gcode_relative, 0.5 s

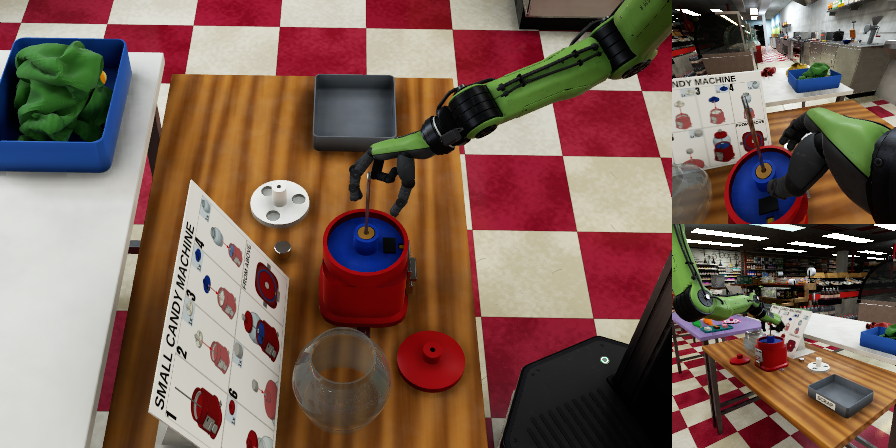R 485 -306 209, 46 33 -82, 58 -81 0, 56, tips 15 11 124, 24 83 126, 6 82 126, -10 40 66. Base. Camera 993 611 1406, -27 -58 -77, -91 42 1

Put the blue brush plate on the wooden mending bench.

G91 G1 X23.1 Y19.1 Z-45.3 A0.4 B-0.2 C2.7 S56.1
